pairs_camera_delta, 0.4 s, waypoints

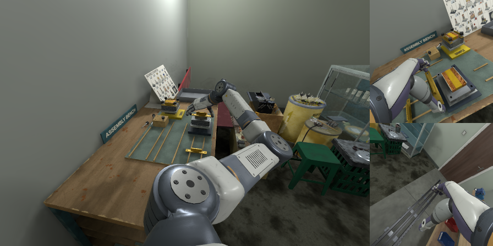R 570 250 130, 0 85 52, 99 -6 10, 96, tips 15 -12 123, 21 106 124, 4 106 125, -13 107 122, -28 104 102. L 85 -52 848, 2 65 76, 96 21 -20, 96, tips 16 20 119, 21 -112 121, 3 -98 124, -12 -113 118, -28 -110 98. Base. Head 83 31. Camera 552, 0 -85 -52

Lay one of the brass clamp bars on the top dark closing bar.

R: position x=+0 y=+0 z=-1 | L: position x=+17 y=-46 z=+77 rotation rx=+0.5 ry=+0.3 rz=-0.5 grip=-1 thumb thumb_x=-1 thumb_y=-3 thumb_z=+1 index index_x=+0 index_y=+0 index_z=+0 middle middle_x=+0 middle_y=+7 middle_z=+0 ring ring_x=+0 ring_y=+0 ring_z=+0 | base forward=+0 left=+0 turn_left=+0.0
